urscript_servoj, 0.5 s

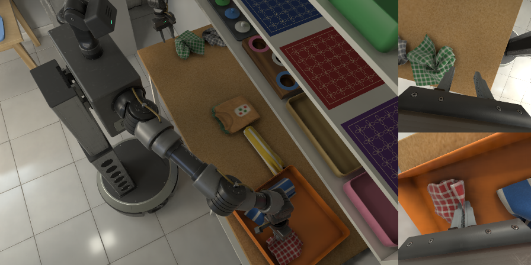R joints 69 80 -107 60 -49 -6 -104, 323 -836 868, 0 -37 -93, 1 93 -37, 4. L joints 98 47 -111 115 -59 4 62, 475 247 992, 3 -28 -96, -100 8 -5, 45. Torso joints 817. Base. Camera -63 -752 2175, 27 35 -90, 82 -57 2
servoj([1.2035, 1.3946, -1.8740, 1.0414, -0.8566, -0.1071, -1.8164]) # right
rq_move(246) # right
servoj([1.7139, 0.8230, -1.9387, 2.0089, -1.0236, 0.0650, 1.0872]) # left
rq_move(151) # left
set_torso([0.817])
set_base([0.000, 0.000, 0.0000])

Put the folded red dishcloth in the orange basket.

servoj([1.2134, 1.4023, -1.8622, 1.0735, -0.8844, -0.1043, -1.8051]) # right
rq_move(244) # right
set_base([0.000, 0.000, -0.0001])
